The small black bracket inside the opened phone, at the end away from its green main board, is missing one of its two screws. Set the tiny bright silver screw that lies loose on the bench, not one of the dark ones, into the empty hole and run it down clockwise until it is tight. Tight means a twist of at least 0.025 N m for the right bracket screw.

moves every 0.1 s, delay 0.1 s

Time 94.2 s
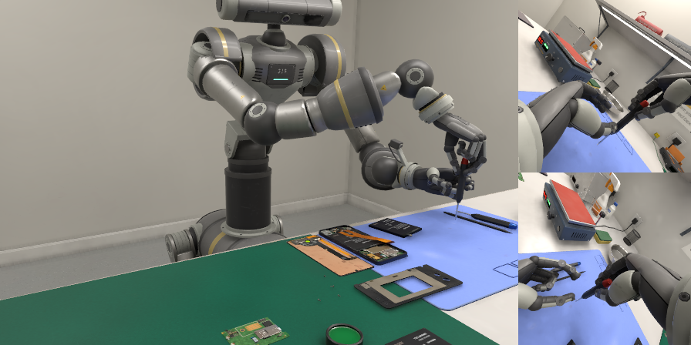C513 R595545442504600501588497452003t513531604i521547605m506545604r491536547l482535543e499525471 L598555452495502400400504505025t512480604i520443606m505442605r492466555l482467550e590564574

R473491493498482498500 L494500494504502490500t500496500m500505500
R472494495499482499500t505518493i495483493m500498500 L496500497502501495500t501500500i500502500m500501500
R471497497500481500500 L494499496503501493500t501492498i499504498m500504498
R472498496500481500500t505519492i495481491 L491499492505502487500t500499500i500501500m500502500
R472499496500481501500 L488499489507503483500i500501500m500501500
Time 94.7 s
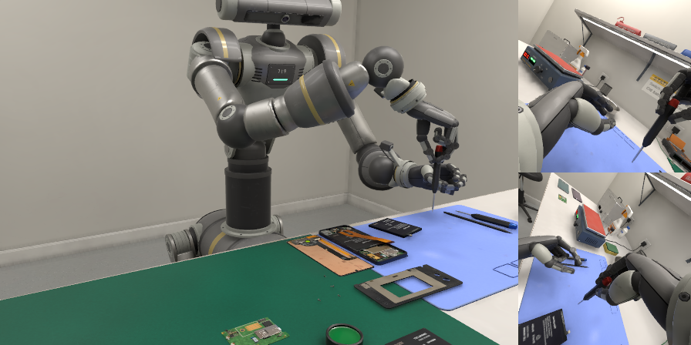C513 R579538438509600499599491489000t512532603i521548606m505541603r491536547l482535543e485526466 L594554451493511401403524509010t513472604i520451605m505449605r492466555l482467550e589565573

R472499497500482501500 L487499489507503483500t500492498i499505499m500504499r500500499l500500499
R472499497500482500500t506520491i492482491m500497498 L487499490507503483500t500501500i500499500m500501500r499500500l501500500e508493490
R472499497501481500500t507516493i492483492m500496498 L487499490507503483500t500497499i500501499m500502499
R472499497500481501500t505516494i494490497m499492496 L488499490507503483500t500504502i501497501m500499501r500500501l500500501
R472498496500482501500 L487499490507503483500t500502501
